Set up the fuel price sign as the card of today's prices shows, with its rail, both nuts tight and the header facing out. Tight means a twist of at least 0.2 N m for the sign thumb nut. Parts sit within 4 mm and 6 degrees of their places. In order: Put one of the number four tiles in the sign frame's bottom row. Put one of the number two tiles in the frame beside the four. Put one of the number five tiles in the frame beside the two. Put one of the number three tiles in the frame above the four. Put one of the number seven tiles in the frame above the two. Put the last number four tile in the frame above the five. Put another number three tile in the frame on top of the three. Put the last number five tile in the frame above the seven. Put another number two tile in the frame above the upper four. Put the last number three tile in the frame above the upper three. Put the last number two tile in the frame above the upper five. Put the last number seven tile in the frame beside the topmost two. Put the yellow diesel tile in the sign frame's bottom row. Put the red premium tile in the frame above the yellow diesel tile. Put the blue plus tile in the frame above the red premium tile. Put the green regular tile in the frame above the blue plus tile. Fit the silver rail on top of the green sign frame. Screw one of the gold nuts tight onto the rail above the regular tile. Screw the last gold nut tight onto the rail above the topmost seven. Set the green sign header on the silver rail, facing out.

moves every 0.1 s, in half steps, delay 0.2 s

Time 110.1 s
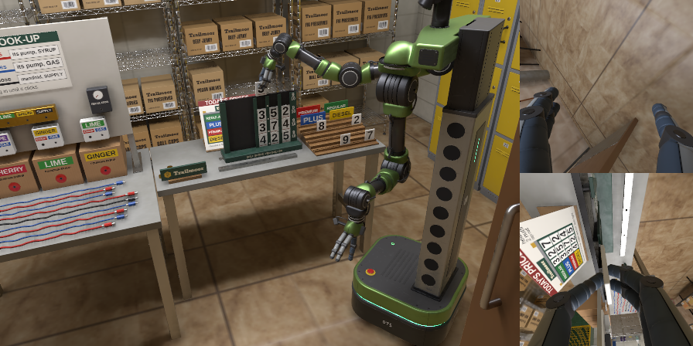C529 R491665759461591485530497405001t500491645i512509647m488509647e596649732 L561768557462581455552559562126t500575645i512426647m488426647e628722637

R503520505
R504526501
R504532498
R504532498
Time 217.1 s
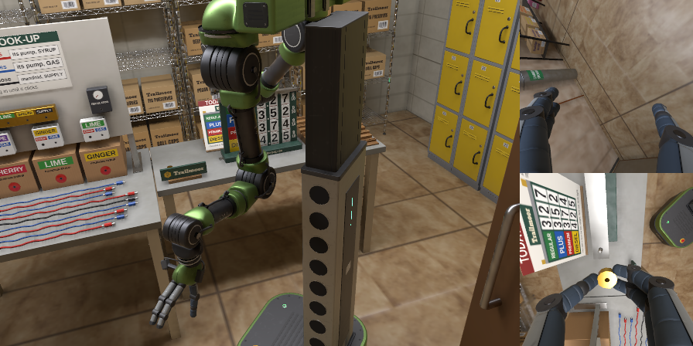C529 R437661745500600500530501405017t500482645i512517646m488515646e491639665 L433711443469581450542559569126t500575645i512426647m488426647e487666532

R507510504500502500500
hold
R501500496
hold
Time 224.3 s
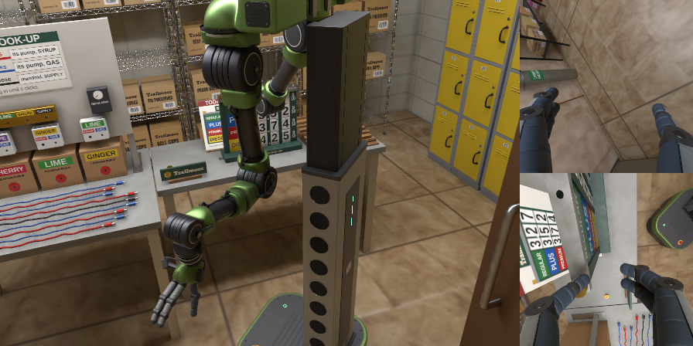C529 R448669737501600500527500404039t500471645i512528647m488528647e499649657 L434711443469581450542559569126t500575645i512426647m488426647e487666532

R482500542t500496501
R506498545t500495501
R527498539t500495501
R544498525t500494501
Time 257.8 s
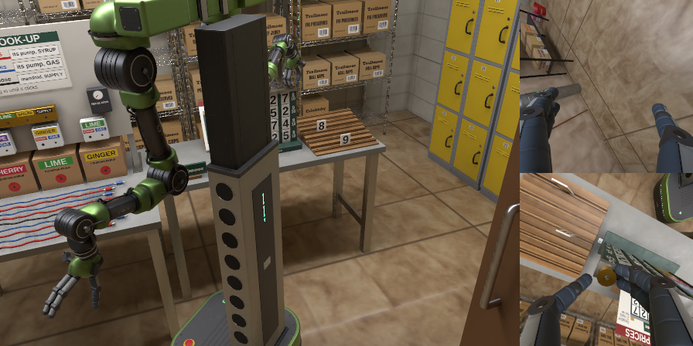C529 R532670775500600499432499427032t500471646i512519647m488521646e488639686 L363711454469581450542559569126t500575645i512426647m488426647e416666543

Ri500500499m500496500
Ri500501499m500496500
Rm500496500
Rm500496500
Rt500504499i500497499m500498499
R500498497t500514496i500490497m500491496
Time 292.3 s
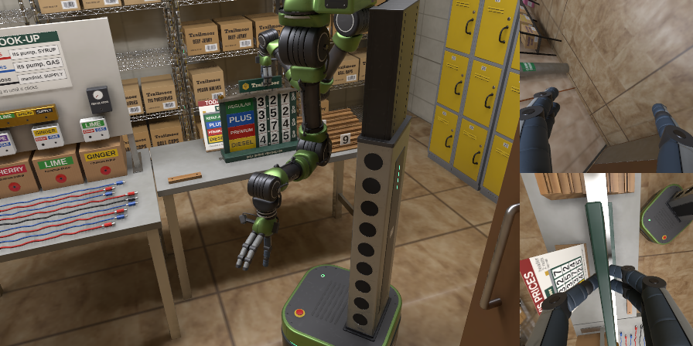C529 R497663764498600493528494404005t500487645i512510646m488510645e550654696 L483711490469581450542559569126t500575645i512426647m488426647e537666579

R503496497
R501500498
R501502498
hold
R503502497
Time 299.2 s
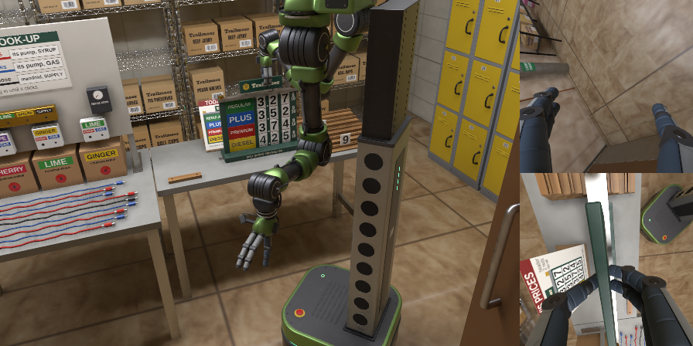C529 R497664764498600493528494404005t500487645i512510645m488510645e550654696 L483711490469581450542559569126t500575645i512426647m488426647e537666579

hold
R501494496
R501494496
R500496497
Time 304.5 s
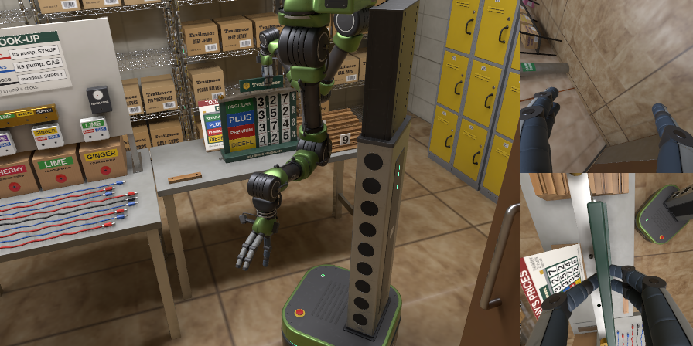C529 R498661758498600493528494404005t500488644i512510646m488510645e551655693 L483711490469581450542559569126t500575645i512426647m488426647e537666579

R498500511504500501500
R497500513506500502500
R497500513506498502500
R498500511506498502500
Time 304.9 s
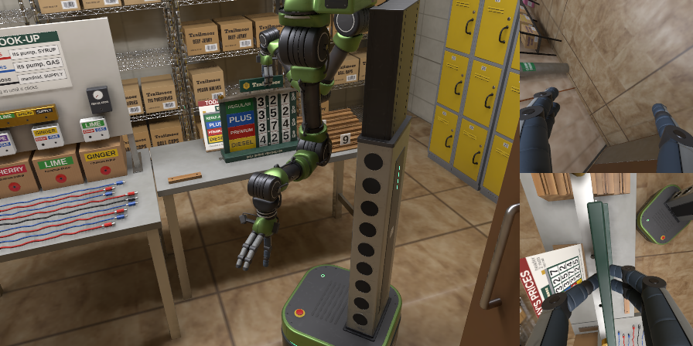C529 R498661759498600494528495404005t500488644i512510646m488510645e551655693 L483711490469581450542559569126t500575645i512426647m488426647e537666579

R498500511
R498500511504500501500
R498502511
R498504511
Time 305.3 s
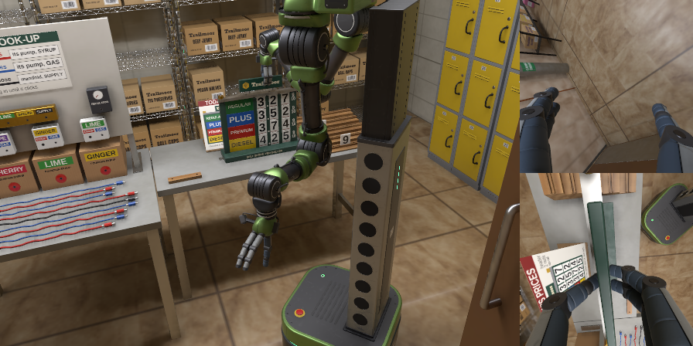C529 R497662762497600497529498404005t500488644i512510646m488510645e551655693 L483711490469581450542559569126t500575645i512426647m488426647e537666579

R499506507
R500508503
R501510498
R503512497
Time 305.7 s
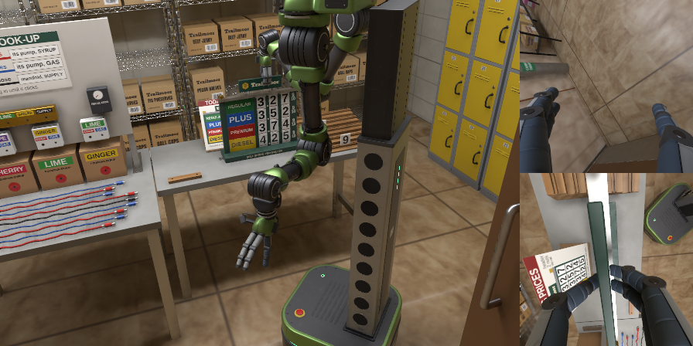C529 R497663764497600498529499404005t500488644i512510646m488510645e551655694 L483711490469581450542559569126t500575645i512426647m488426647e537666579

R503512497
R501498498
hold
hold
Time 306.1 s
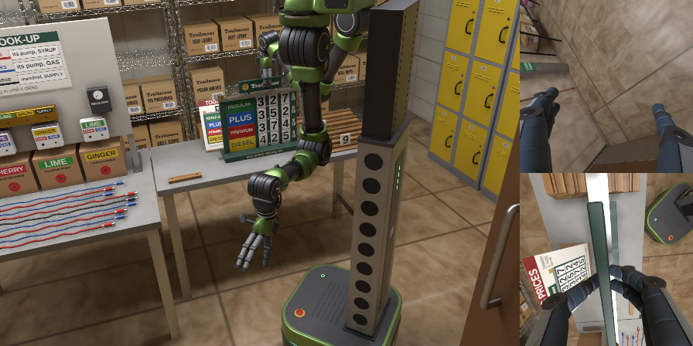C529 R497664763497600499529500404005t500488644i512510646m488510645e551655693 L483711489469581450542559569126t500575645i512426647m488426647e536666579

hold
hold
hold
hold
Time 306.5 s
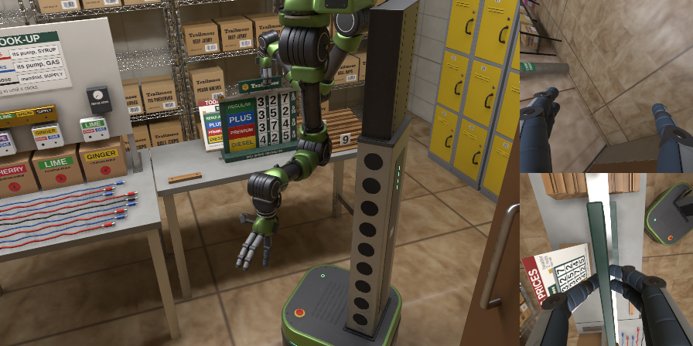C529 R497664764497600498529499404005t500488644i512510646m488510646e551655694 L483711490469581450542559569126t500575645i512426647m488426647e537666579

hold
R501500498
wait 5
R503498500
hold
R503494497
hold
hold
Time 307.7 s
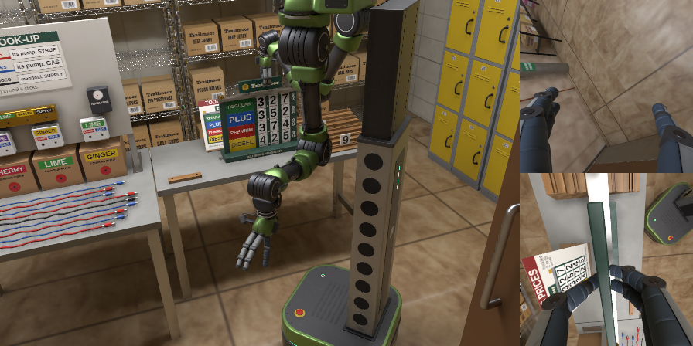C529 R497664764497600498529499404005t500488644i512510646m488510646e551655694 L483711490469581450542559569126t500575645i512426647m488426647e537666579

R501494498
hold
R498496499i500478489
R498500499
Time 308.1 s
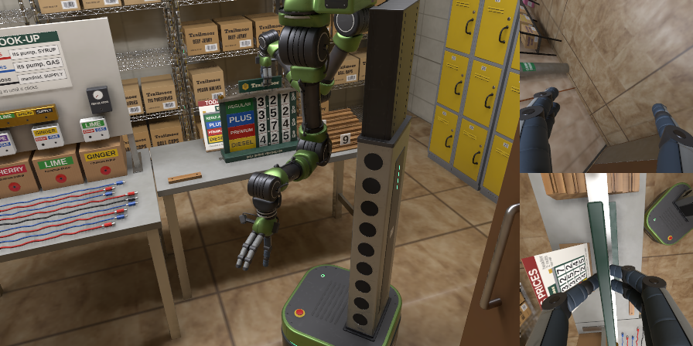C529 R497663763497600498529499404005t500488644i512510646m488510646e551655693 L483711490469581450542559569126t500575645i512426647m488426647e537666579

R500502497
R501502498
R503502497
R501502498
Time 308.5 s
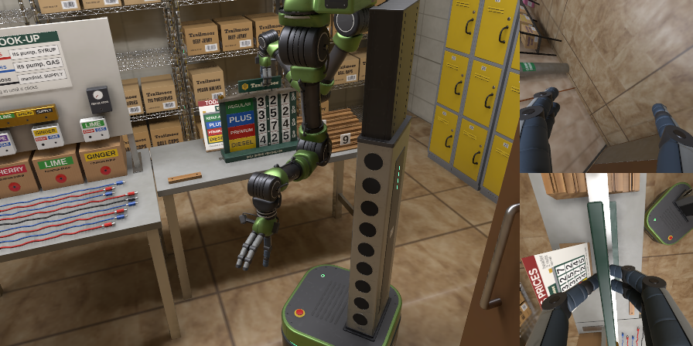C529 R496664763497600498529499404005t500488644i512510646m488510645e551655694 L483711490469581450542559569126t500575645i512426647m488426647e537666579

R501504498
hold
R504502498
R503500500
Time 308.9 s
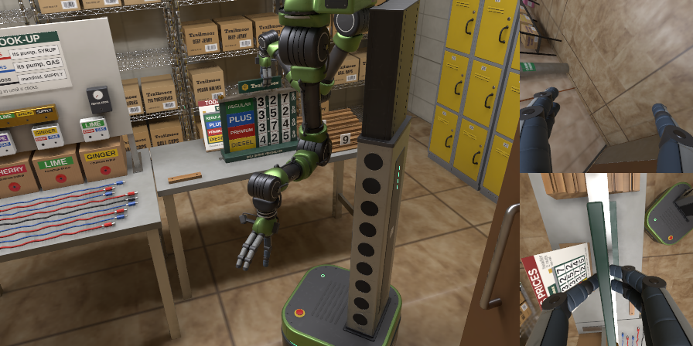C529 R496664763497600498529499404005t500488644i512510646m488510645e551655693 L483711489469581450542559569126t500575645i512426647m488426647e537666579

R500498503
hold
R503496503
R507496501
hold
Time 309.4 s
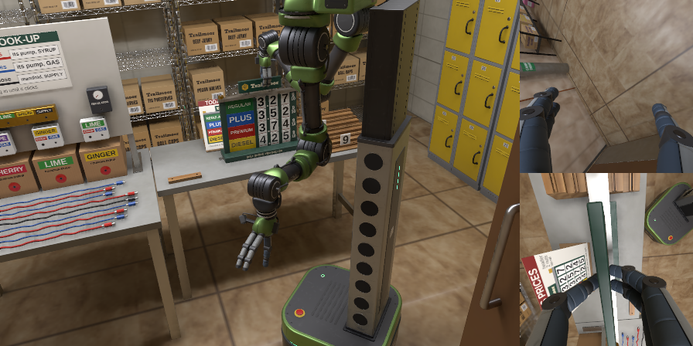C529 R496664764497600498529499404005t500488644i512510646m488510646e551655694 L483711490469581450542559569126t500575645i512426647m488426647e537666579

R506494500
R504494498
hold
R503500497
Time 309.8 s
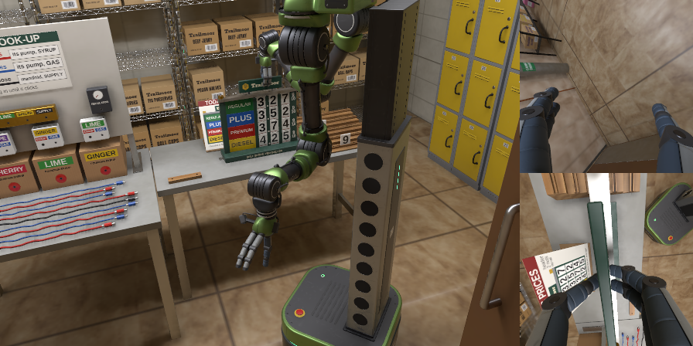C529 R497664764497600498529499404005t500488644i512510646m488510645e551655694 L483711490469581450542559569126t500575645i512426647m488426647e537666579

hold
R501502498
R501502498
R501504498
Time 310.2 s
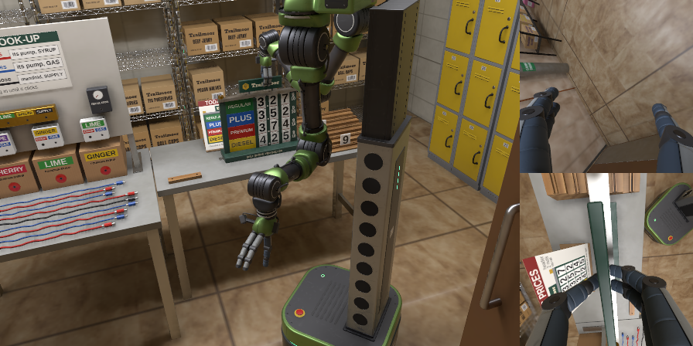C529 R497664764497600498529499404005t500488644i512510646m488510646e551655694 L483711490469581450542559569126t500575645i512426647m488426647e537666579

hold
hold
R501502498
R503500497
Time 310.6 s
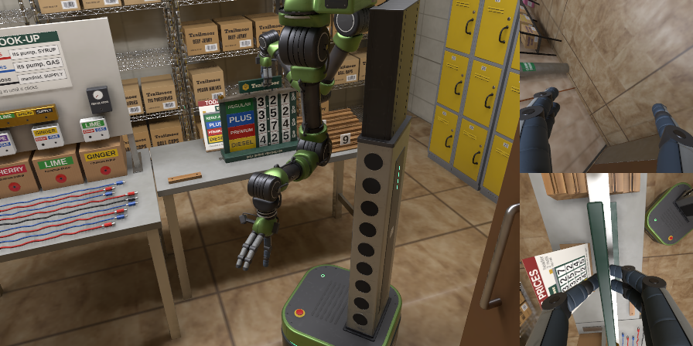C529 R497664764497600498529499404005t500488644i512510646m488510645e551655694 L483711489469581450542559569126t500575645i512426647m488426647e537666579

R504498495
R502498494
R502496494
hold
R500494494
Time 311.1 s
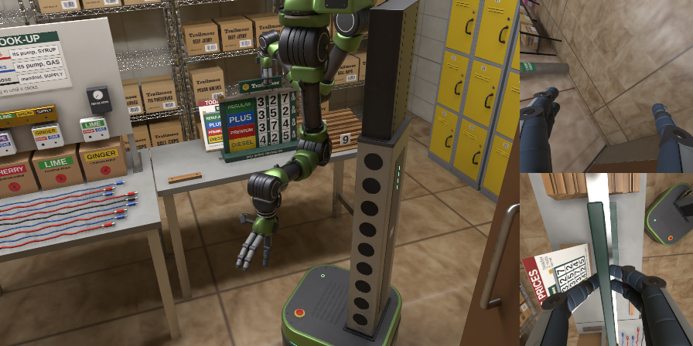C529 R497664764497600498529499404005t500488644i512510646m488510646e551655693 L483711490469581450542559569126t500575645i512426647m488426647e537666579

R500494494
hold
R500498497
R500500497
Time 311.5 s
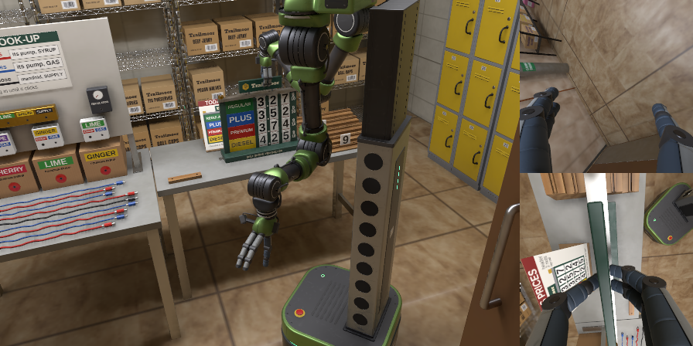C529 R497663763497600498529499404005t500488644i512510646m488510646e551655693 L483711490469581450542559569126t500575645i512426647m488426647e537666579

R501502498
R501502498
R501502498
R501504498
hold
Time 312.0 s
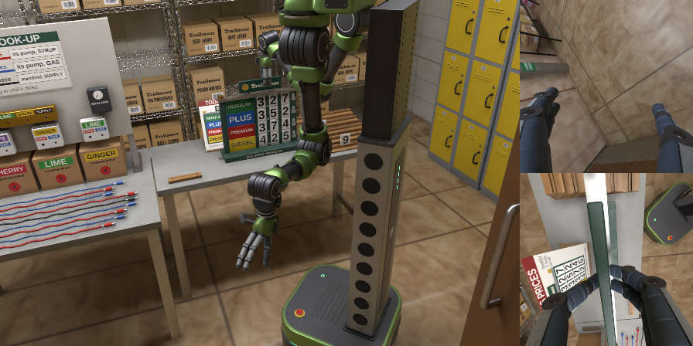C529 R497664763497600498529499404005t500488644i512510646m488510646e551655693 L483711490469581450542559569126t500575645i512426647m488426647e537666579

R503502500
R502498501
R499498502
hold
R499496502
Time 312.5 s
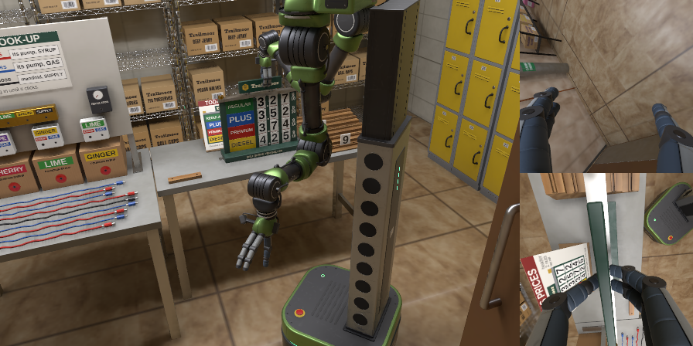C529 R496664763497600498529499404005t500488644i512510646m488510646e551655693 L483711489469581450542559569126t500575645i512426647m488426647e537666579

hold
R500494500
R499494502
hold
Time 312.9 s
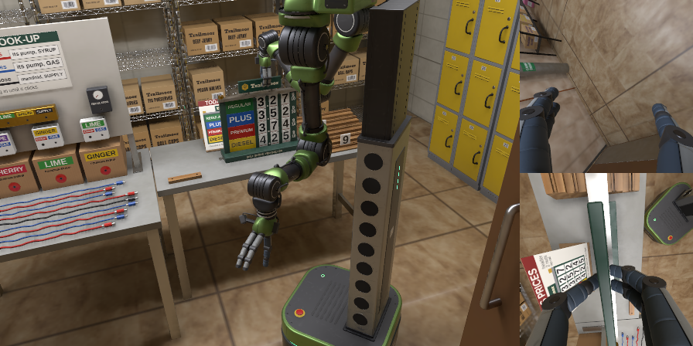C529 R496664763497600498529499404005t500488644i512510646m488510646e551655693 L483711490469581450542559569126t500575645i512426647m488426647e537666579

R500498500
R501500498
R501502498
R501502498
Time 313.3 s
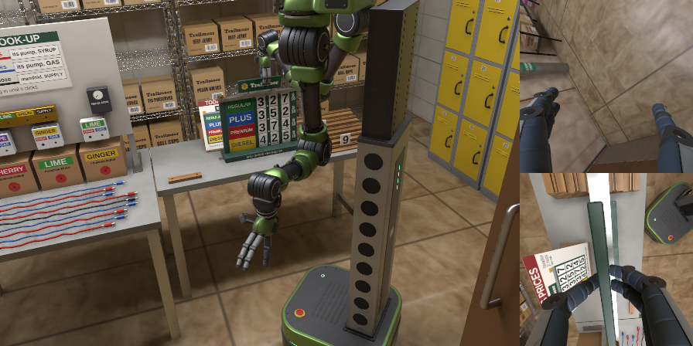C529 R496663764497600498529499404005t500488644i512510646m488510645e551655694 L483711490469581450542559569126t500575645i512426647m488426647e537666579

R501502498
R501502498
R503504497
R503502497
R504500498
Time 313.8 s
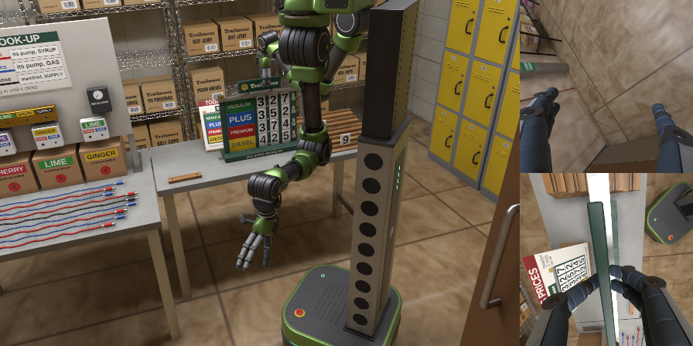C529 R496664764497600498529499404005t500488644i512510646m488510645e551655694 L483711489469581450542559569126t500575645i512426647m488426647e537666579

R504498501
hold
R505496504
R506496502
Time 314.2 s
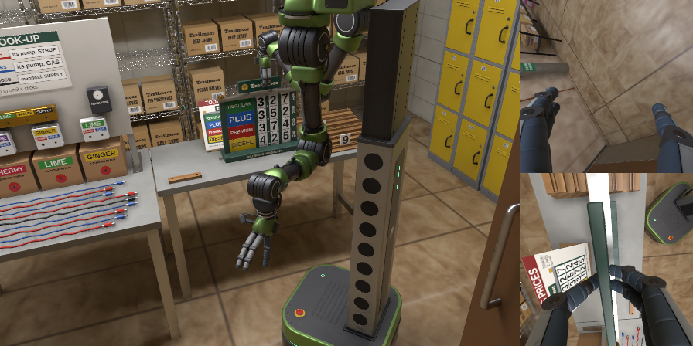C529 R496664764497600498529499404005t500488644i512510646m488510646e551655694 L483711490469581450542559569126t500575645i512426647m488426647e537666579

hold
R506494500
R506494500
hold
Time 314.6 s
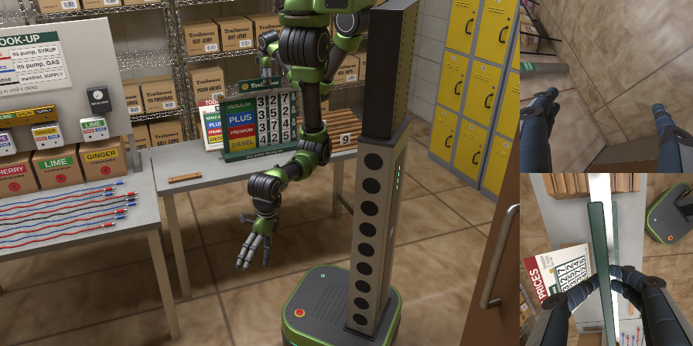C529 R496664764497600498529499404005t500488644i512510646m488510646e551655694 L483711490469581450542559569126t500575645i512426647m488426647e537666579

R504498498
R503502497
hold
R501502498
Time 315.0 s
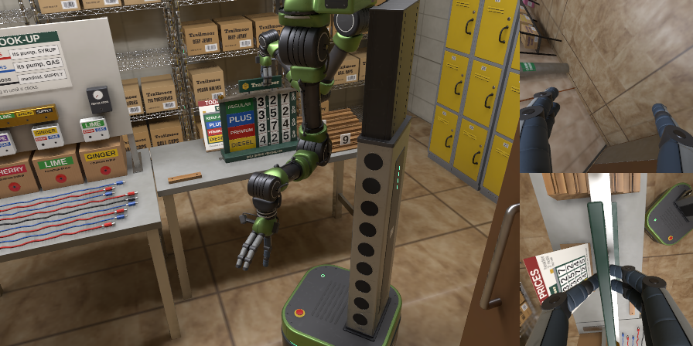C529 R497663764497600498529499404005t500488644i512510646m488510645e551655694 L483711490469581450542559569126t500575645i512426647m488426647e537666579

R501502498
R501504498
hold
R500502500
R501498498
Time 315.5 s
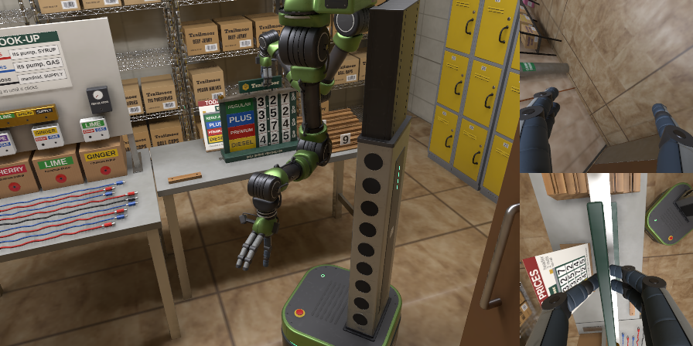C529 R497664764497600498529499404005t500488644i512510646m488510645e551655694 L483711489469581450542559569126t500575645i512426647m488426647e537666579

hold
R504498498
R505496497
R504496495
R504494495i500477488m500479489
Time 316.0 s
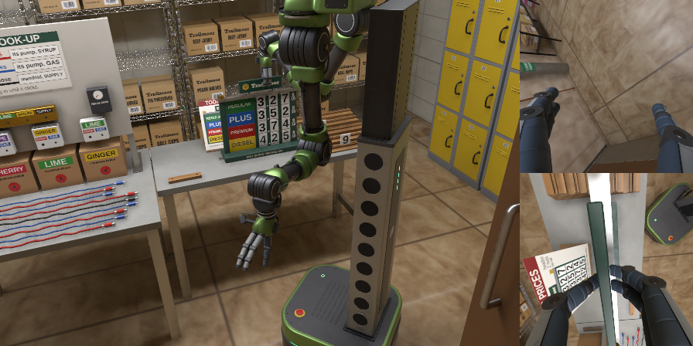C529 R497664764497600498529499404005t500488644i512510646m488510646e551655694 L483711490469581450542559569126t500575645i512426647m488426647e537666579

R505494494
hold
R504498495
R503500497
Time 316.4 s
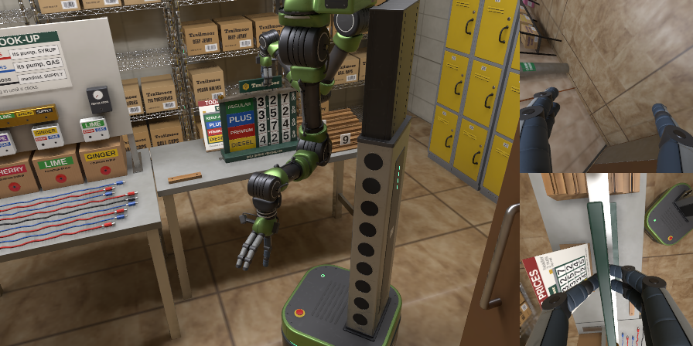C529 R497663764497600498529499404005t500488644i512510646m488510646e551655694 L483711490469581450542559569126t500575645i512426647m488426647e537666579

R501502498
R501502498
R501502498
R501504498
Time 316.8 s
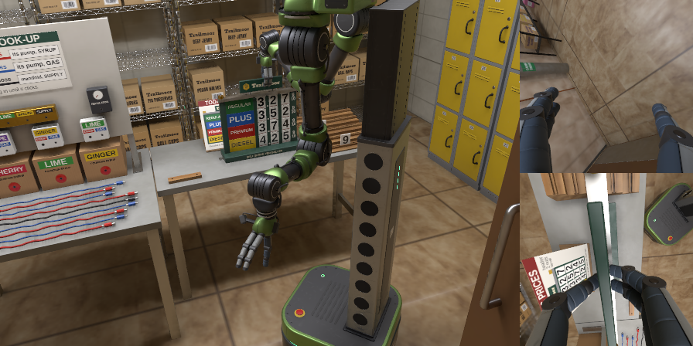C529 R498664763497600498529499404005t500488644i512510646m488510646e552655693 L483711490469581450542559569126t500575645i512426647m488426647e537666579

hold
R500502500
R501498498
R500498497
hold
R500496494
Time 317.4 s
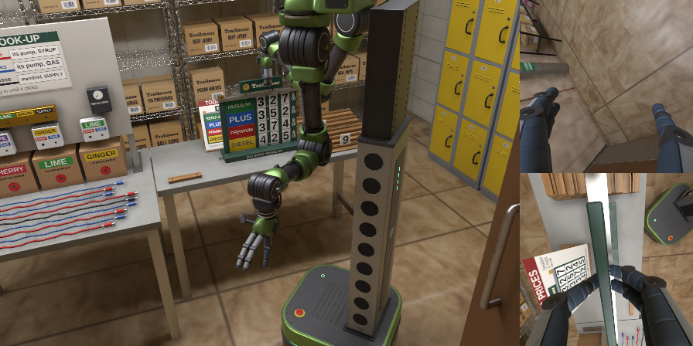C529 R497664763497600498529499404005t500488644i512510646m488510646e552655693 L483711489469581450542559569126t500575645i512426647m488426647e537666579

R500494494
hold
R500492494
R500494494
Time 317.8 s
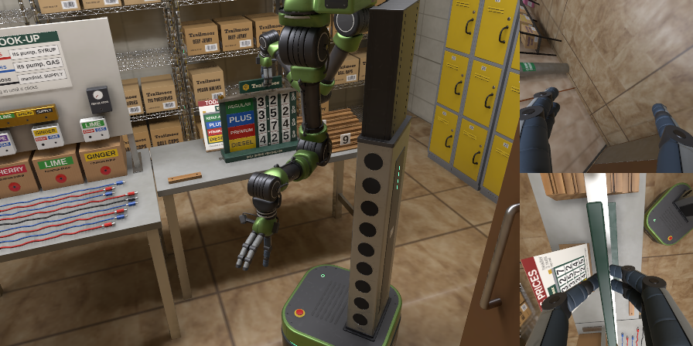C529 R497664763497600498529499404005t500488644i512510646m488510646e551655693 L483711490469581450542559569126t500575645i512426647m488426647e537666579

hold
R500500497
R501502498
R501504498
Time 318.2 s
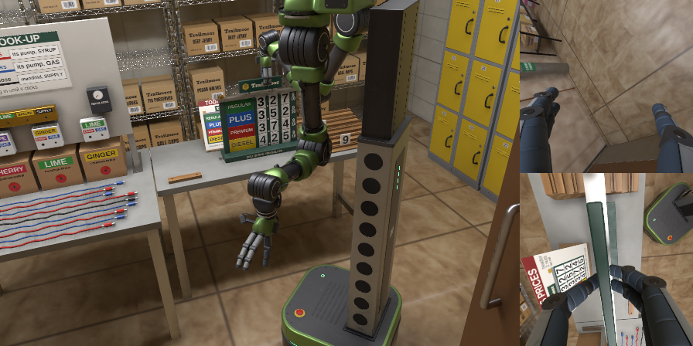C529 R497663763497600498529499404005t500488644i512510646m488510646e551655693 L483711490469581450542559569126t500575645i512426647m488426647e537666579

hold
R501502498
R501504498
hold
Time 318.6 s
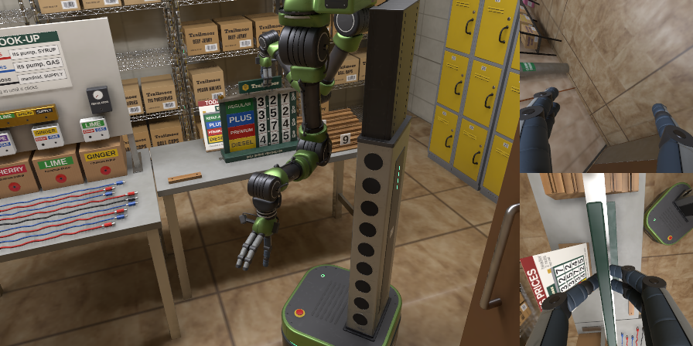C529 R497664763497600498529499404005t500488644i512510646m488510646e551656693 L483711490469581450542559569126t500575645i512426647m488426647e537666579

R503502500
R503500500
R502498501
R500498500
R499496502
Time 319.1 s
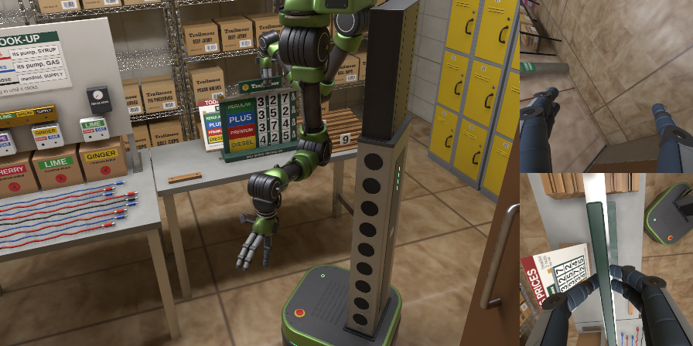C529 R497664763497600498529499404005t500488644i512510646m488510646e551655693 L483711489469581450542559569126t500575645i512426647m488426647e537666579

R497494500
R498496499
R498494499
R500494500
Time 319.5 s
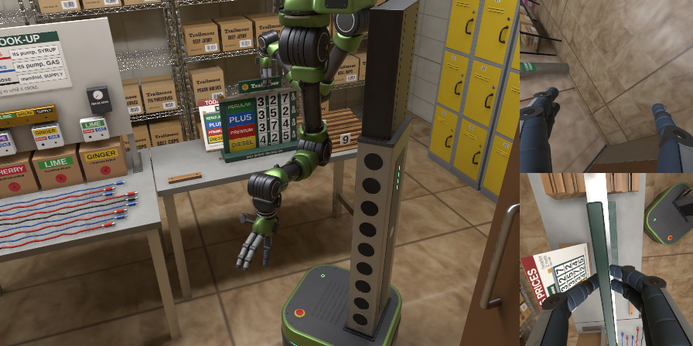C529 R496664763497600498529499404005t500488644i512510646m488510646e551655693 L483711490469581450542559569126t500575645i512426647m488426647e537666579

R500494500
R501498498
R501502498
hold
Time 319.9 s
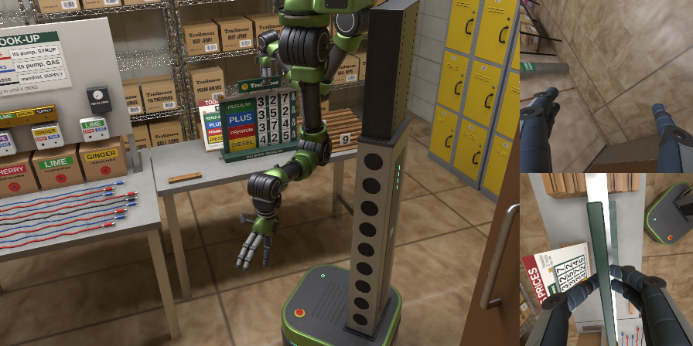C529 R496663763497600498529499404005t500488644i512510646m488510646e551655693 L483711490469581450542559569126t500575645i512426647m488426647e537666579

R501502498
R501502498
R501504498
hold
R503504497
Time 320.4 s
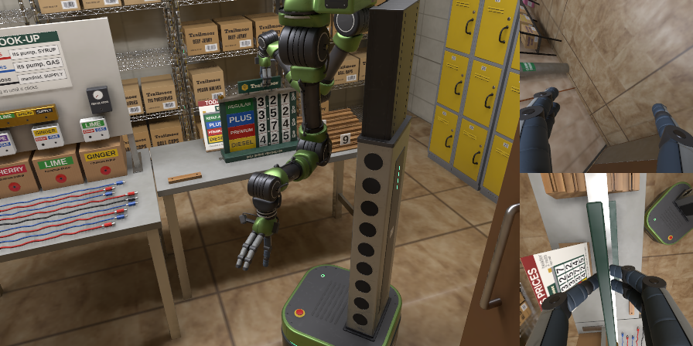C529 R496664763497600498529499404005t500488644i512510646m488510646e551655693 L483711490469581450542559569126t500575645i512426647m488426647e537666579

R501500498
R500498500
R500498503
hold
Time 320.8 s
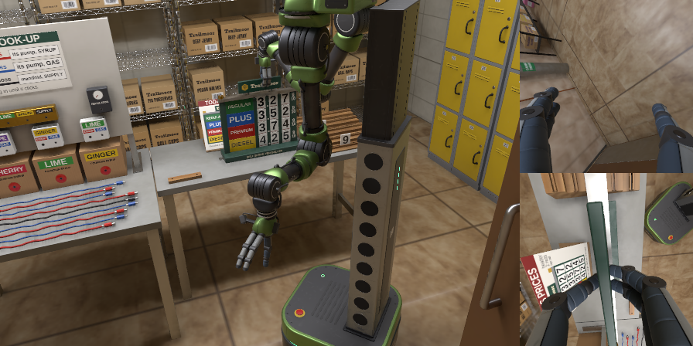C529 R496664763497600498529499404005t500488644i512510646m488510646e551655693 L483711489469581450542559569126t500575645i512426647m488426647e537666579

R500496503
R502496501
R503494503
hold
